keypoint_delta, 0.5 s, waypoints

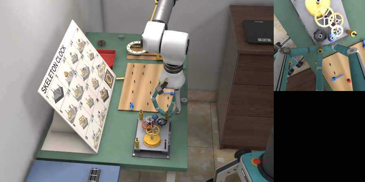R 91 887 925, -4 100 4, -46 -6 88, 7, tips 0 -9 199, 10 6 199, -8 5 199. Base. Camera 946, -1 65 76, 100 2 0

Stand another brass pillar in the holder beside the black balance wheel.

R500509500497499504501499496t500499500i501500500m499500500 B500500500
